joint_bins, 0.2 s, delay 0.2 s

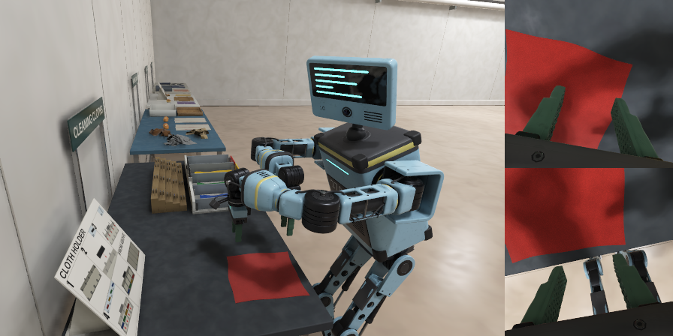R joints 113 3 -91 102 -89 89 -81, 366 69 147, 0 0 -100, 0 -100 0, 52. L joints 112 18 -90 78 90 -90 60, 555 71 146, 0 0 -100, -1 -100 0, 52. Torso joints 446. Base. Camera 754 1004 743, -24 -91 -34, -97 24 4

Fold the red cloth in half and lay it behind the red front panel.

120 119 121 117 119 121 131 121 120 133 125 129 121 135 122 121 128 128 128 128
